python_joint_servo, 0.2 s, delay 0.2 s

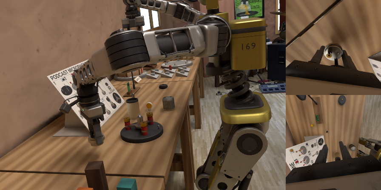R joints 120 56 -98 91 -75 109 -64, 441 -322 1146, 1 -5 -100, -99 -17 0, 37. L joints 97 57 -114 101 -90 72 -94, 440 290 892, 0 0 -100, 68 -73 0, 55. Torso joints 420. Base. Camera 29 1023 1256, 28 -92 -28, -96 -26 -13
right.servo_j([2.101, 0.982, -1.703, 1.596, -1.318, 1.894, -1.114])
right.gripper.move(0.037)
left.servo_j([1.700, 1.001, -1.984, 1.771, -1.564, 1.255, -1.638])
left.gripper.move(0.055)
torso.move(0.420)
base.move(0.000, 0.000, 0.000)

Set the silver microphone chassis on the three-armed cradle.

right.servo_j([2.099, 0.983, -1.703, 1.599, -1.319, 1.892, -1.113])
left.servo_j([1.791, 0.929, -1.959, 2.000, -1.535, 1.322, -1.278])
left.gripper.move(0.045)
torso.move(0.421)
